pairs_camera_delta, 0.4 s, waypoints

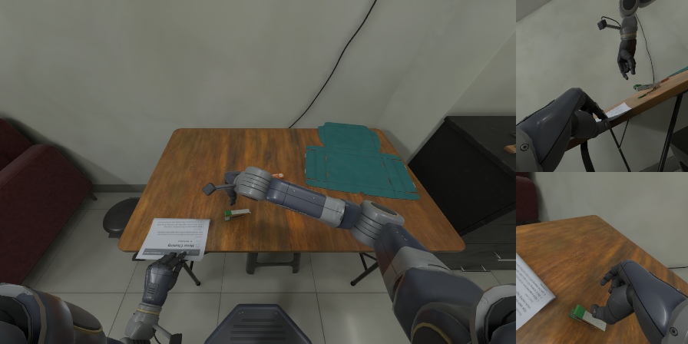R -100 82 652, -22 66 72, -30 -74 60, 26, tips 15 18 124, 15 75 125, 6 44 74, -10 40 66, -22 39 60. L -244 274 605, 22 -27 94, -1 96 28, 0, tips 16 -40 126, 18 -53 126, 6 -44 68, -10 -40 61, -21 -39 55. Base. Head 0 48. Camera 641, 0 -67 -74

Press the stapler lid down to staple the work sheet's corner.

R: position x=+0 y=+0 z=-1 rotation rx=-0.3 ry=-0.6 rz=+0.5 grip=+1 thumb thumb_x=+0 thumb_y=+0 thumb_z=+0 index index_x=+0 index_y=+0 index_z=+0 middle middle_x=+0 middle_y=+0 middle_z=+0 ring ring_x=+0 ring_y=+1 ring_z=+0 little little_x=+0 little_y=+0 little_z=-1 | L: position x=+0 y=-1 z=-1 thumb thumb_x=+1 thumb_y=-15 thumb_z=-5 index index_x=+1 index_y=+15 index_z=-6 middle middle_x=+0 middle_y=+0 middle_z=-5 ring ring_x=+0 ring_y=-1 ring_z=-3 little little_x=+0 little_y=-1 little_z=-3 | base forward=+0 left=-1 turn_left=+0.0 | head pan=-0.1 tilt=+0.0
